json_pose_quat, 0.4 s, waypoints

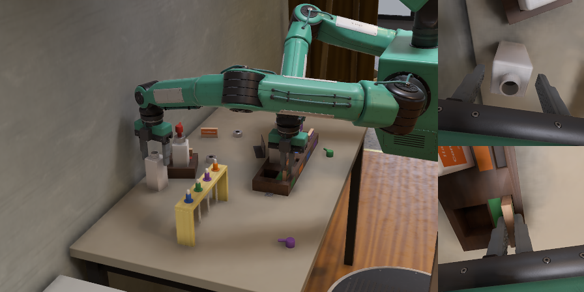R 386 182 64, 0 0 -100, -100 -7 0, 10. L 758 338 102, 0 0 -100, -99 13 0, 72. Base. Camera -105 1645 867, 40 -81 -43, -90 -43 -3
{"right": {"position": [0.386, 0.182, 0.064], "rotation": [0.001, -0.731, 0.683, -0.002], "gripper": 0.010}, "left": {"position": [0.758, 0.338, 0.102], "rotation": [0.001, -0.661, 0.750, 0.001], "gripper": 0.072}, "base": [0.000, 0.000, 0.000]}

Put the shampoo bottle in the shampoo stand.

{"right": {"position": [0.386, 0.182, 0.054], "gripper": 0.000}, "left": {"position": [0.759, 0.338, 0.090], "rotation": [0.000, -0.661, 0.750, 0.001], "gripper": 0.031}}
